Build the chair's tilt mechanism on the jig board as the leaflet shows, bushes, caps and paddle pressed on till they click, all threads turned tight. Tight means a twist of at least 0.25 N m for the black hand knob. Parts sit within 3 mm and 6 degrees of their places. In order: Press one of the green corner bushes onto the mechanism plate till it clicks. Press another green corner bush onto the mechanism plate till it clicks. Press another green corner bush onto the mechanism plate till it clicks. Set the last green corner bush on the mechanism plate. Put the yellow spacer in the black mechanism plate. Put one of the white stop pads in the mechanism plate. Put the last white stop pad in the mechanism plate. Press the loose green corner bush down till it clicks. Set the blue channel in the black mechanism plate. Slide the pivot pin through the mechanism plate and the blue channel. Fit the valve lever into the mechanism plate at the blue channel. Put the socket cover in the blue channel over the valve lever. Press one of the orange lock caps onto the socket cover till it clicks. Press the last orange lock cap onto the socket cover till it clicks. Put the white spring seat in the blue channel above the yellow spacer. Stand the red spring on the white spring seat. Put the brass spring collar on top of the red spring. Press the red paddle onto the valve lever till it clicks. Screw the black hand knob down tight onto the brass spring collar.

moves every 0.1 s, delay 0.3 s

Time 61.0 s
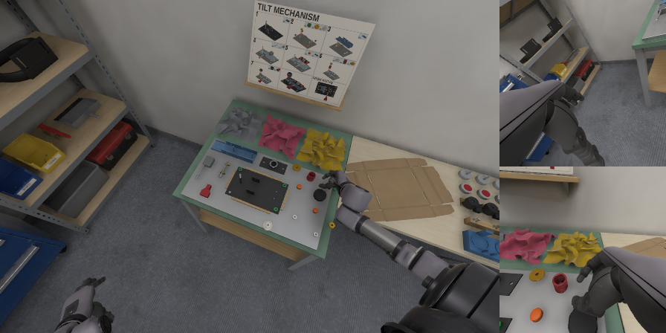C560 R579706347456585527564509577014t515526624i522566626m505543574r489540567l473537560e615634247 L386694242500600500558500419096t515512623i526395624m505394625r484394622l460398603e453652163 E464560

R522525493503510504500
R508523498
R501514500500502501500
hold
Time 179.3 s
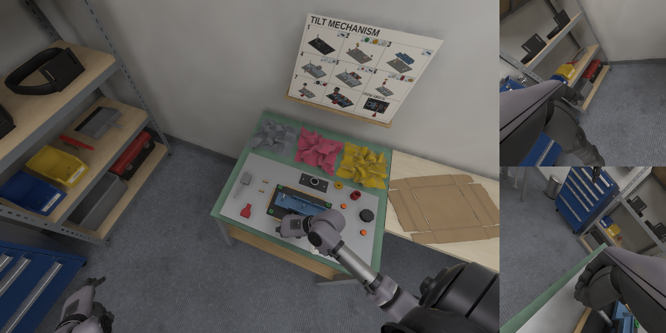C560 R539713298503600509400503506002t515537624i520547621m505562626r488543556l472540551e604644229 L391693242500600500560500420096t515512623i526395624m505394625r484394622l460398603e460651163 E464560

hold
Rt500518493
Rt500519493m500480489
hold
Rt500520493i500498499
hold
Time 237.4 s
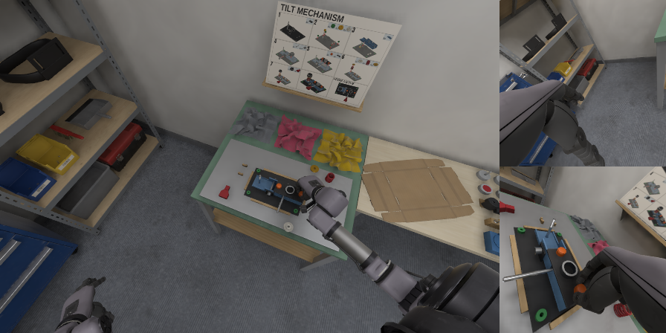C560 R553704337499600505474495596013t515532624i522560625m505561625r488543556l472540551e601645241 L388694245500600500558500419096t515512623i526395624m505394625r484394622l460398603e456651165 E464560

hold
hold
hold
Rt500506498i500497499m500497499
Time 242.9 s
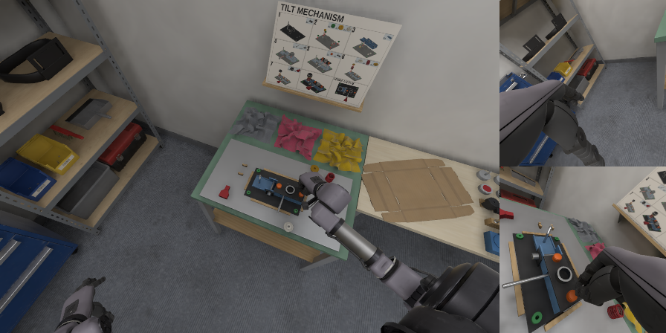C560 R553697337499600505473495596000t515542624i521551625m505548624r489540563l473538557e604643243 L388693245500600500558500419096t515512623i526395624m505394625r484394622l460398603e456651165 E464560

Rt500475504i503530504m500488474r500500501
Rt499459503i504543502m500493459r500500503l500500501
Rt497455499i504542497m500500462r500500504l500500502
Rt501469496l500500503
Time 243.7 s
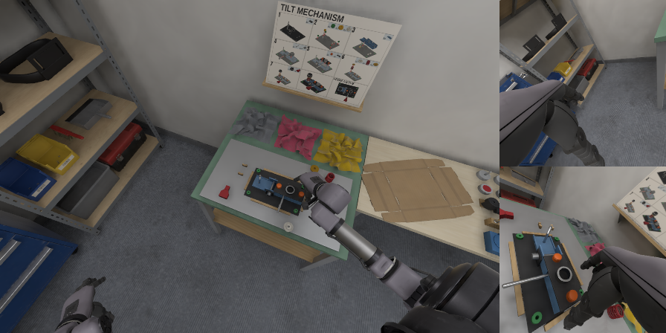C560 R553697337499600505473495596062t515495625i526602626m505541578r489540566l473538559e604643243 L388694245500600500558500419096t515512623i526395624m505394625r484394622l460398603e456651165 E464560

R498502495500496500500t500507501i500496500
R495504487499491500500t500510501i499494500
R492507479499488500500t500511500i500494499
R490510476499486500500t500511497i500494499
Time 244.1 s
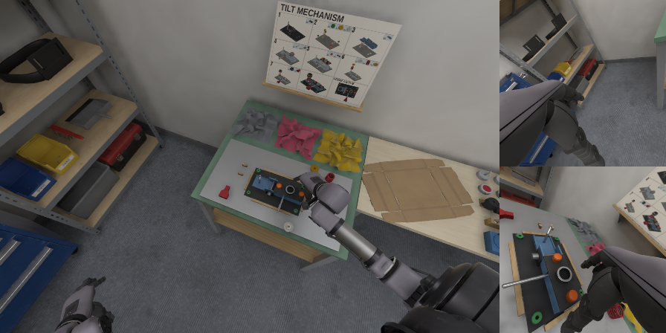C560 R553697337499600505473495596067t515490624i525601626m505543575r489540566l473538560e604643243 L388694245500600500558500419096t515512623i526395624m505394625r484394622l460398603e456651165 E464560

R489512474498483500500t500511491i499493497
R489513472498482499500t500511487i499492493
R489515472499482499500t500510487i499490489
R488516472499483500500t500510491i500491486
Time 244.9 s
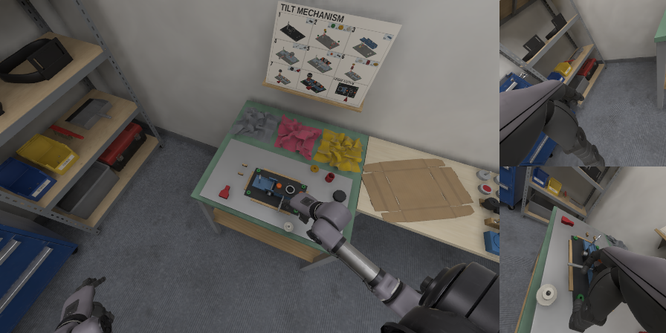C560 R544707316499600502433498574028t516518609i524579612m505543575r489540566l473538560e603643231 L388694245500600500558500419096t515512623i526395624m505394625r484394622l460398603e456651165 E464560

R497511493499495500500t500509498i499493498m500500497r500500498l500500498
R499505498t500500499i500499500m500500499r500499500l500499500
Rt500504499i499494498m500500499r500500499l500500499
Rt500496501i500502501m500500501r500500501l500500501
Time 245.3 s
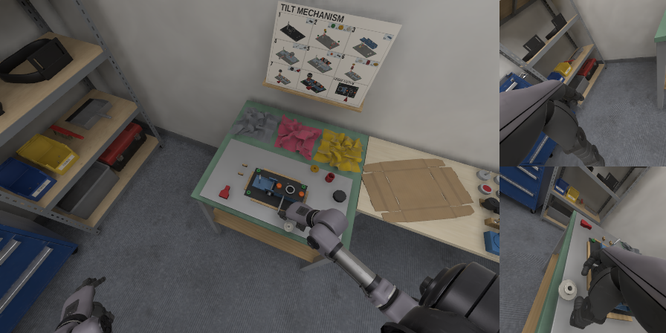C560 R541714309500600500423500564023t516521608i523574610m505543575r489540566l473538560e600644228 L388694245500600500558500419096t515512623i526395624m505394625r484394622l460398603e456651165 E464560

Rm500500501
hold
hold
R500501500
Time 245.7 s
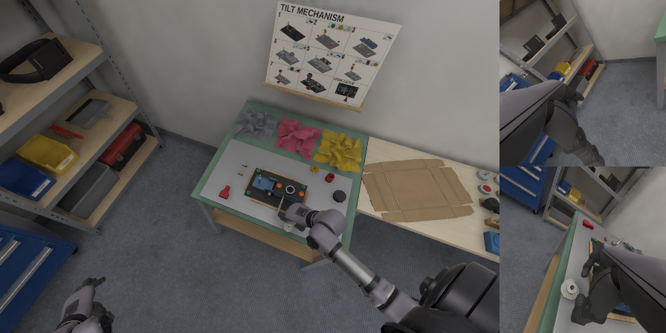C560 R541715309500600500423500563019t516523608i523570609m505543573r489540566l473538559e599644228 L388694245500600500558500419096t515512623i526395624m505394625r484394622l460398603e456651165 E464560

R498509498
R495517496
R496518496
R498514499
R500508500
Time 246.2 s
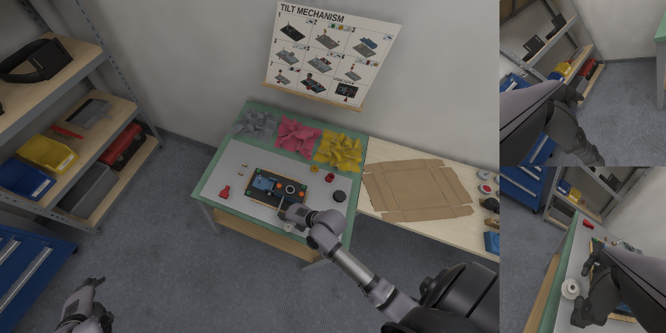C560 R541716309500600500423500563022t516521608i523573609m505543574r489540566l473538560e598645227 L388694245500600500558500419096t515512623i526395624m505394625r484394622l460398603e456651165 E464560

hold
hold
hold
Rt500502500i500498500
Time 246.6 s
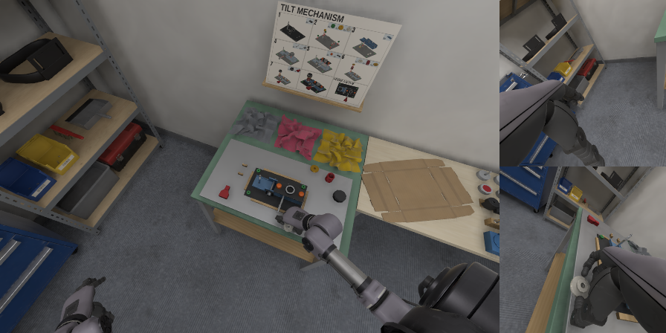C560 R540722308500600500423500563022t516521608i523573609m505543574r489540566l473538560e595646227 L388694245500600500558500419096t515512623i526395624m505394625r484394622l460398603e456651165 E464560

Rt500505500i500495500
Rt500505500
Rt500501500i500499500
Rt501502499i500498499m500500499r500500499l500500499
Ri500496498m500500497r500500497l500500498
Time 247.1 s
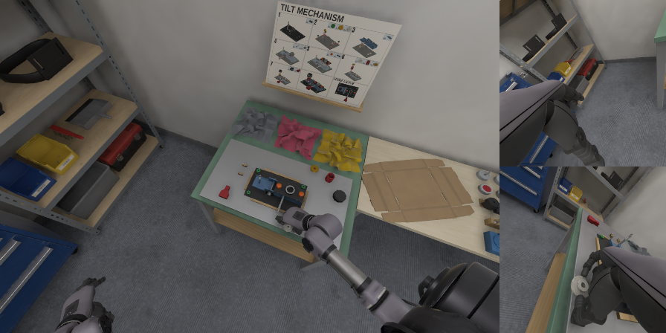C560 R540722308500600500423500563019t515523608i523570610m505543574r489540566l473538560e595646227 L388694245500600500558500419096t515512623i526395624m505394625r484394622l460398603e456651165 E464560

Rt501504499l500500497
Rt500504499m500500497r500500497
R500499500m500500497r500501498l500501498
R500498500r500501498
R500495501t501504499i500496499r500501498l500501498
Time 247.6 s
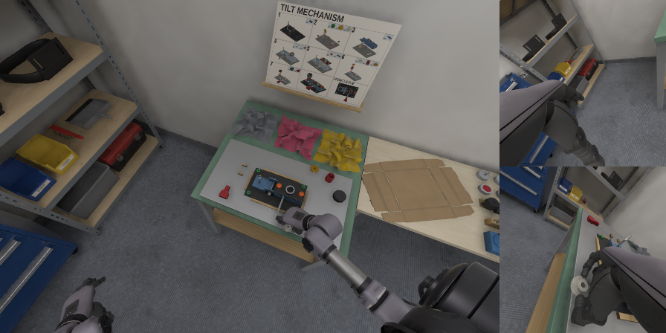C560 R540722308500600500423500563018t516523608i523569609m505543572r489540564l473538558e595646227 L388694245500600500558500419096t515512623i526395624m505394625r484394622l460398603e456651165 E464560

R499486502t501505499i500495499m500500498
R497476505t501506499i500494499m500501498r500501498l500500498
R491469516500501500500t501507498m500501498r500501498l500501498
R484469528t501508498i499493498m500501498r500501498
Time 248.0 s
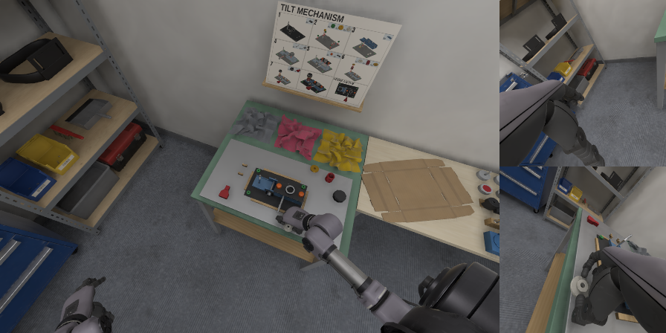C560 R540721308500600500423500563018t515523608i523569609m505543569r489541561l473539556e595646227 L388694245500600500558500419096t515512623i526395624m505394625r484394622l460398603e456651165 E464560

R478475537500502500500t501509497i499492496m500500497r500500498l500501498
R475481542500502500500
R474485543500502500500i499491496m500500498r500501498
R474486543500502500500
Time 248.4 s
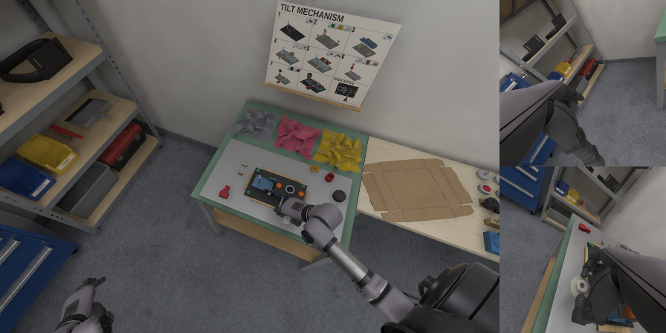C560 R536709315500600500423500564018t515524609i523569610m505544566r488542559l472539553e595647232 L388694245500600500558500419096t515512623i526395624m505394625r484394622l460398603e456651165 E464560

R475486542500503500500
R475486542
R475487542501502500500
R476490540501502500500
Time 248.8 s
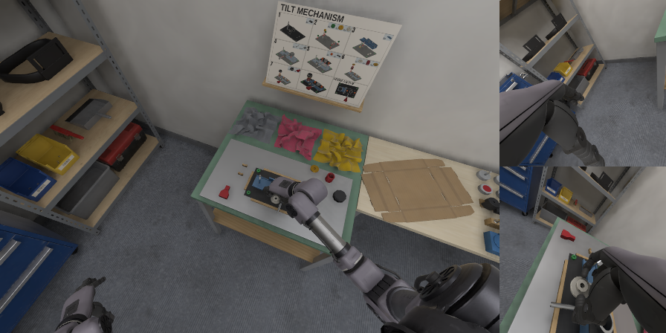C560 R525702333500600499425501567018t515524609i523569610m505544564r488543557l472540552e583651248 L388694245500600500558500419096t515512623i526395624m505394625r484394622l460398603e456651165 E464560

R482499529500502500500
R489507518
R495508509
hold
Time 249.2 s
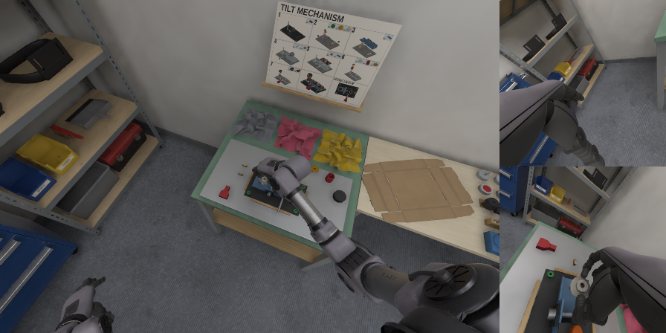C560 R514697351500600500428500569018t515524609i523569610m505545564r488543556l472540552e568651264 L388694245500600500558500419096t515512623i526395624m505394625r484394622l460398603e456651165 E464560

hold
R500500499
hold
hold
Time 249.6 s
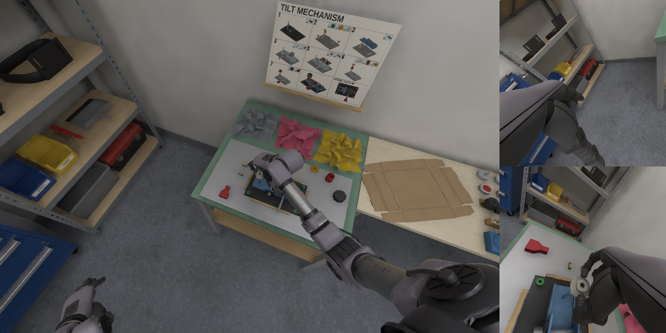C560 R511699357500600499428501570018t515524609i523569610m505545564r488543556l472540552e564650268 L388694245500600500558500419096t515512623i526395624m505394625r484394622l460398603e456651165 E464560

hold
R501501500497500503500
R501503500494500505500
R501504500495500504500
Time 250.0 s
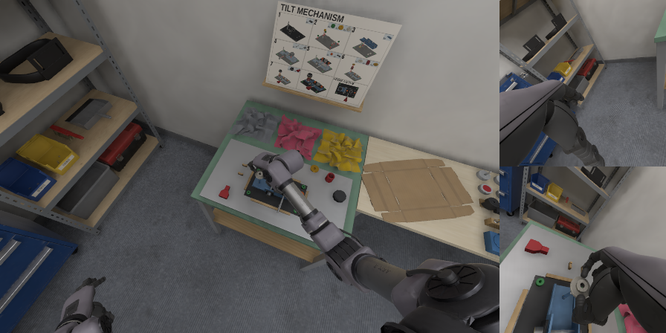C560 R511699356500600500428500570018t515524609i523569610m505545564r488543556l472540552e564650268 L388694245500600500558500419096t515512623i526395624m505394625r484394622l460398603e456651165 E464560

R500504500
R500503499
hold
hold
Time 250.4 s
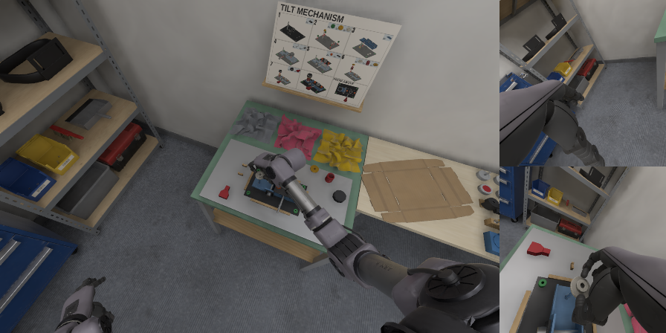C560 R511700356495600494428501570018t515524609i523569610m505545564r488543556l472540552e565649270 L388694245500600500558500419096t515512623i526395624m505394625r484394622l460398603e456651165 E464560

hold
R500511500
R500522500t503509497m500501499r500500499l500501499
R500528500
R500529500
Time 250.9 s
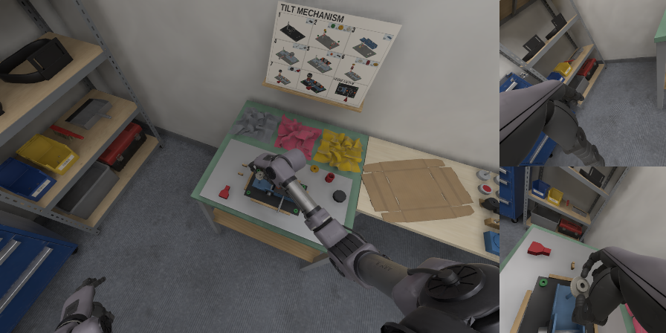C560 R511700356495600494428501570018t515524609i523569610m505545564r488543556l472540552e566649270 L388694245500600500558500419096t515512623i526395624m505394625r484394622l460398603e456651165 E464560

R500526500
R499519500
R500510500
R500503500
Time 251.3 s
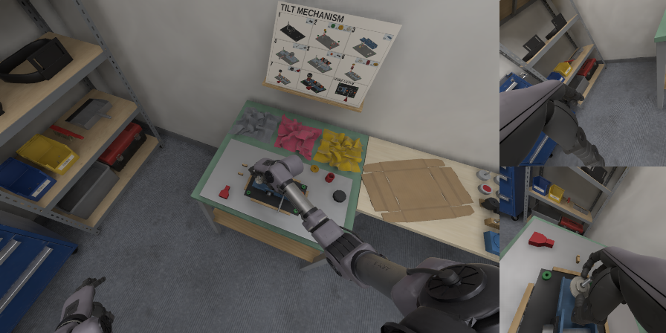C560 R511712356495600493428501570018t516524609i523569610m505545563r488543555l472541551e563649270 L388694245500600500558500419096t515512623i526395624m505394625r484394622l460398603e456651165 E464560

hold
hold
Rt501507498i499493498
Rt501502499i500498499
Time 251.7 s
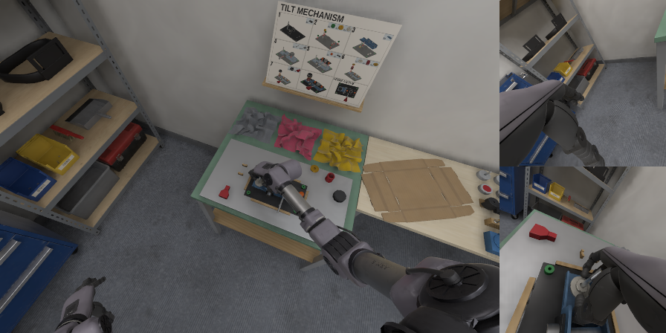C560 R511717356495600494428501570019t516524609i523569610m505546563r488543555l472541551e562649271 L388694245500600500558500419096t515512623i526395624m505394625r484394622l460398603e456651165 E464560

Rt500499500i500501500
hold
Rt500498500i500502500
Rt500498500i500503500m500499503r500499503l500499502
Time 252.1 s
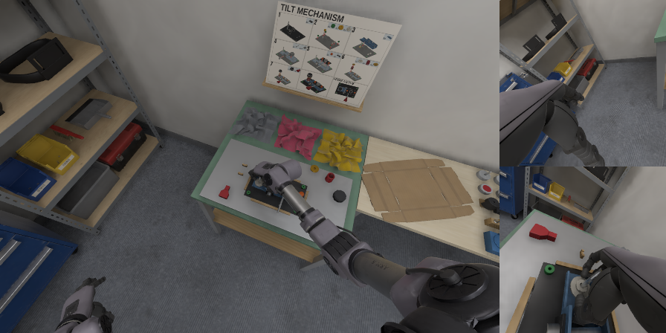C560 R511717356495600494428501570019t516523609i523569610m505546563r488543555l472541551e562649271 L388694245500600500558500419096t515512623i526395624m505394625r484394622l460398603e456651165 E464560

Ri500502500m500498507r500497506l501498505
Rm500498507r500498507l501497505
Rm500499507r500498506l501498506
Rm500500505r500499505
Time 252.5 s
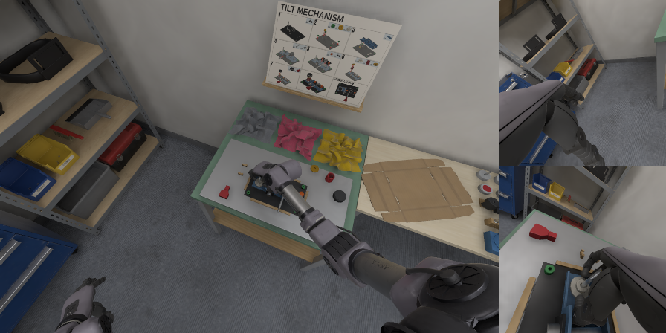C560 R511717356495600494428501570021t516522609i523571610m505545563r488543556l472540551e562649271 L388694245500600500558500419096t515512623i526395624m505394625r484394622l460398603e456651165 E464560

Rl500500503
Rr500500502
Rm500500501
R500498500
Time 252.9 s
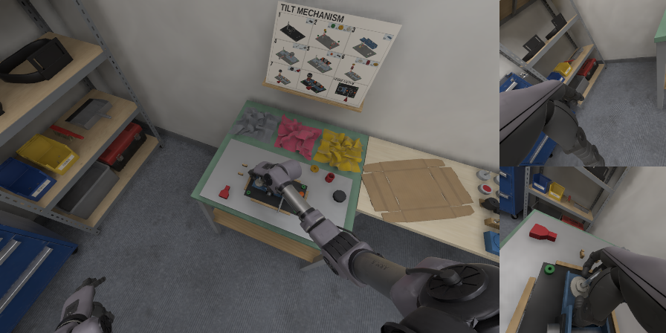C560 R511717356495600494428501570021t516521609i523572610m505543572r489540564l473537558e562649271 L388694245500600500558500419096t515512623i526395624m505394625r484394622l460398603e456651165 E464560

R500488500
R500478500
R500473500
R500473500
R500482500
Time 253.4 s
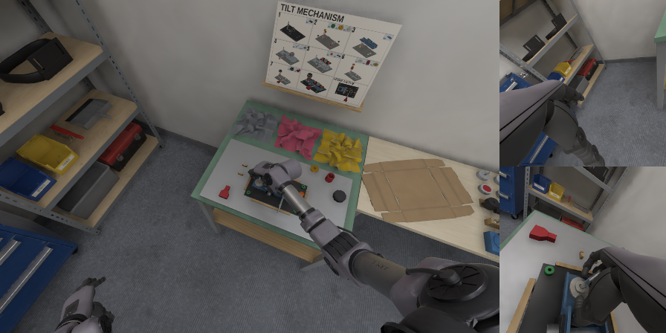C560 R511715356495600494428501570021t516521609i523572610m505543574r489540566l473538559e562649271 L388694245500600500558500419096t515512623i526395624m505394625r484394622l460398603e456651165 E464560

R501494500
hold
hold
hold
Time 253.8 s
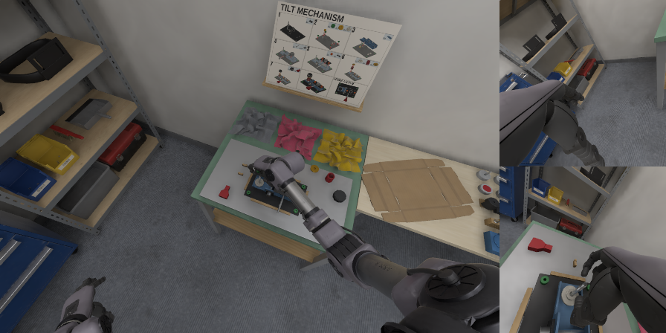C560 R511704356495600494428501570021t516521609i523572610m505543574r489540566l473538559e565649270 L388694245500600500558500419096t515512623i526395624m505394625r484394622l460398603e456651165 E464560

Rt500498503i500504505m500500504
Rt499490512i501514514m500505523
Rt499477515i502526515m500524542
Rt500472511i502525509m500555545
Rt500477503i502518501m500556528
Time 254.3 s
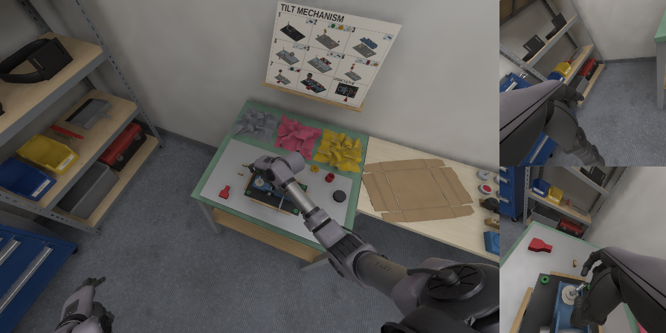C560 R511704356495600494428501570022t516521609i523573611m505543575r489540566l473538559e565649270 L388694245500600500558500419096t515512623i526395624m505394625r484394622l460398603e456651165 E464560

Rm500538508
Rm500517500
hold
hold
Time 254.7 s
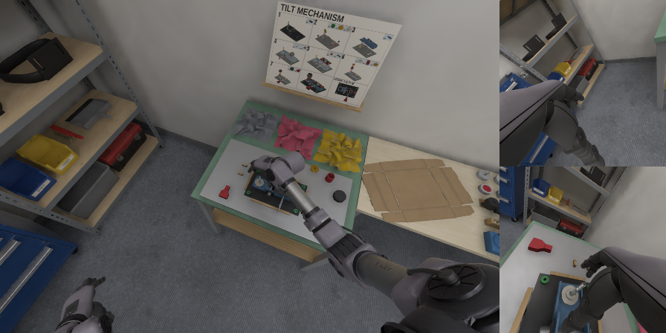C560 R511704356495600494428501570094t515491624i526604625m505596626r489540566l473538559e565649270 L388694245500600500558500419096t515512623i526395624m505394625r484394622l460398603e456651165 E464560

hold
R508488501500501500500t500507502i500497501m500497500
R519479502501502500500t500511502i499494501m500494500
R535484503501502499500t500513501i499491501m500491500
R548495503501503499500t500512500i499491500m500490500
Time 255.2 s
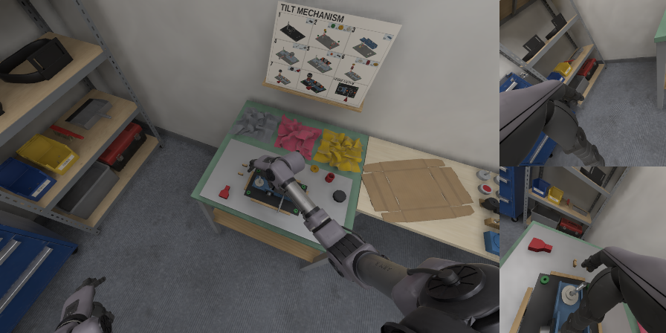C560 R511704356495600494428501570096t515488623i526605625m505606626r489540566l473538559e565649270 L388694245500600500558500419096t515512623i526395624m505394625r484394622l460398603e456651165 E464560

R554502504501503499500t500509499m500489499
R554505504501503499500t500509500m500489500
R553505504501503499500t500507500i500497499m500489500
R554505504501503499500t500506500i499493499m500489500
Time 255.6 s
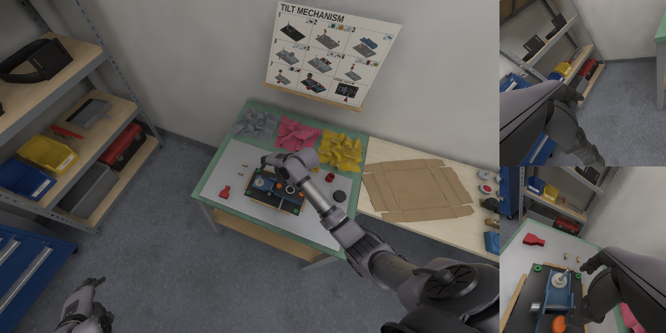C560 R525698357496600495431500572078t515502625i525594628m505597626r489540566l473538559e580648270 L388694245500600500558500419096t515512623i526395624m505394625r484394622l460398603e456651165 E464560

R556506504501504499500t500504500i499490500m500495500
R554505504501504499500t500503500i499490500m500495500
R554505504501503499500t500503500i500495500m500496500
R553505504501503499500t500503500i500496500
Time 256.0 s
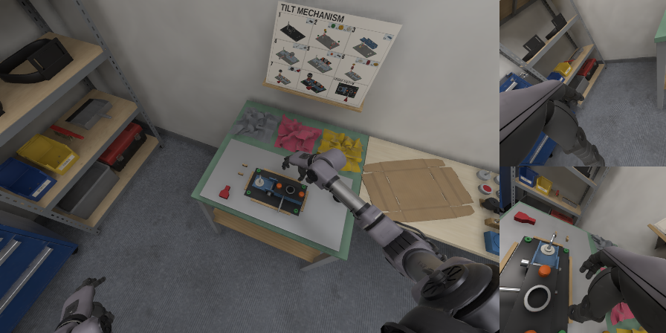C560 R549700359497600497434500575060t515511624i524589626m505583625r489540566l473538559e601640270 L388694245500600500558500419096t515512623i526395624m505394625r484394622l460398603e456651165 E464560

R552506504501504499500t500505500i500497500
R549506504501503498500t501517497i499491499m500492498r500500498l500500498
R540506503501502498500t500500499i500499500m500499500r500500501l500500501
R529506502501502499500t500496500i500501500m500502500r500500501l500500501
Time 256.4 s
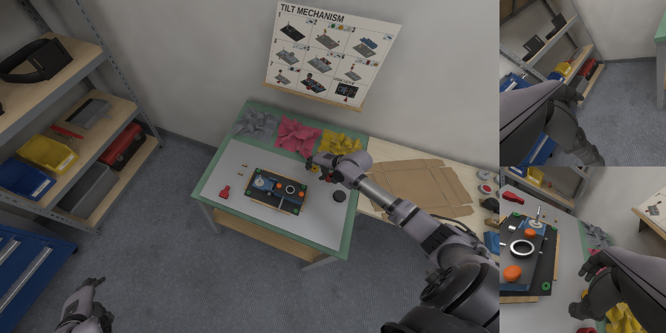C560 R573703361498600499438500579049t515515624i523580626m505578625r489540566l473538559e617628272 L388694245500600500558500419096t515512623i526395624m505394625r484394622l460398603e456651165 E464560

R516505501r500500501l500500501
hold
hold
hold
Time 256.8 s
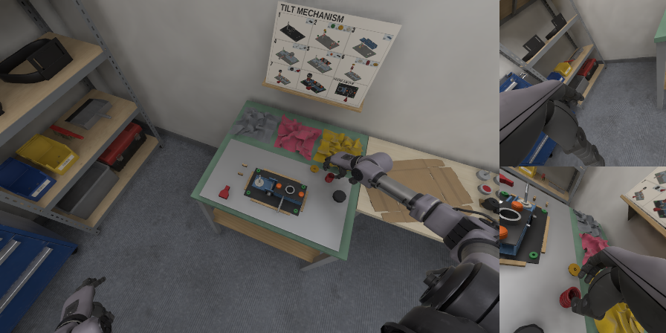C560 R591705362500600500442500581041t515520623i523576625m505575625r489540566l473538560e624620273 L388694245500600500558500419096t515512623i526395624m505394625r484394622l460398603e456651165 E464560

hold
hold
hold
R497508498
R494516497
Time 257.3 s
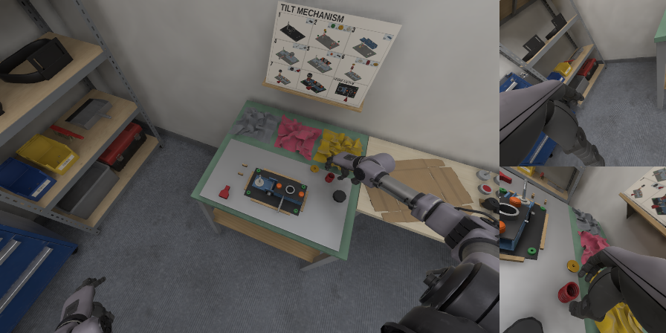C560 R592706362500600500442500581046t515516624i523577625m505578625r489540566l473538559e624620273 L388694245500600500558500419096t515512623i526395624m505394625r484394622l460398603e456651165 E464560

R494517497
R498513499
R500507501
hold
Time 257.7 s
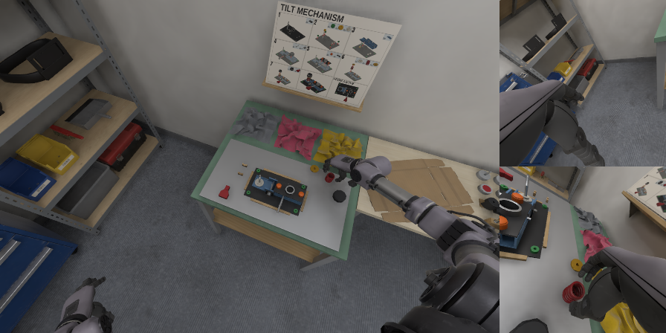C560 R590710361500600500442500581046t515516624i523577625m505578625r489540566l473538559e621623272 L388694245500600500558500419096t515512623i526395624m505394625r484394622l460398603e456651165 E464560

R500501500
hold
Rt500502500i500498500m500499500
Rt500506500i500495500m500496500
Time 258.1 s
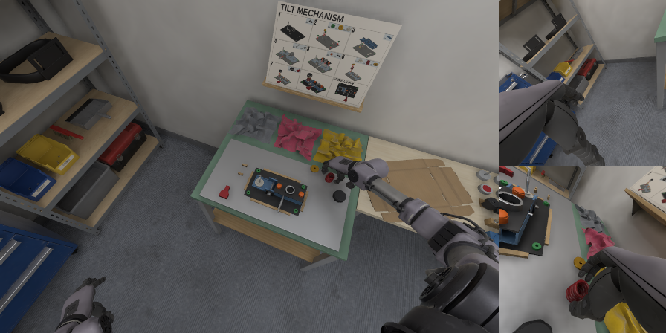C560 R590713362500600500442500581046t515516624i523577625m505578625r489540566l473538559e619626272 L388694245500600500558500419096t515512623i526395624m505394625r484394622l460398603e456651165 E464560

hold
Ri500495500m500496500
Rt500504500i500495500m500496500
Ri499495500m500496500
Rt500503500i499495500m500496500
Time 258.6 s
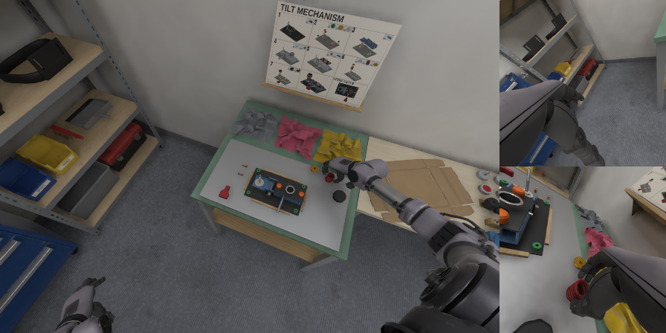C560 R590713362500600500442500581038t515520624i523573625m505575625r489540566l473538559e619626272 L388694245500600500558500419096t515512623i526395624m505394625r484394622l460398603e456651165 E464560

Rt500504500i499495500m500496500
Rt500499500i500499500m500496500
Rm500496500
Rt500502499i500497499m500500499
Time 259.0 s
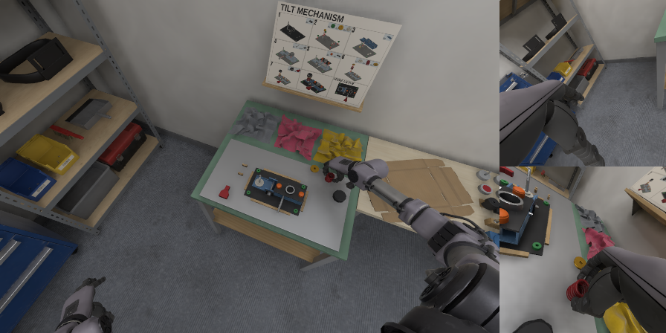C560 R590713362500600500442500581030t515523624i522568626m505570625r489540566l473538559e619626272 L388694245500600500558500419096t515512623i526395624m505394625r484394622l460398603e456651165 E464560

Rt501509499i500495499m500499500r500500499l500500499
Rt501511498i500494499m500499499r500500497l500500497
Rm500497499
R498498500r500500497
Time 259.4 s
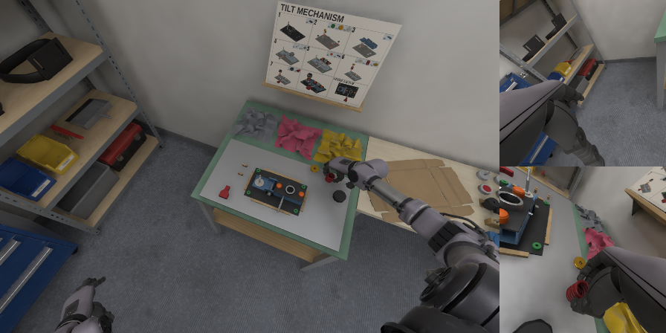C560 R590713362500600500442500581030t515522624i522567626m505567625r489540566l473538559e619626272 L388694245500600500558500419096t515512623i526395624m505394625r484394622l460398603e456651165 E464560

R490491499i499494498r500500497l500500498
R479483499l500500498
R466481498r500500497l500500498
R455483496t501510498i500494499m500496499r500500497l500500498
